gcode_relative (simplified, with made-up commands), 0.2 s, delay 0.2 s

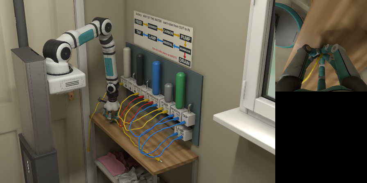R 463 204 823, 1 15 -99, 92 -39 -5, 10, tips 0 -11 142, 14 -4 143, 5 12 144, -7 15 145, -13 -7 144. Base. Camera -578 -1834 1956, 48 79 -38, 85 -52 -1

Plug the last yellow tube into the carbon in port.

G91 G1 X0.0 Y1.8 Z23.4 A0.0 B0.0 C0.0 S21.9
M100 (ring) 0.7 1.2 0.0
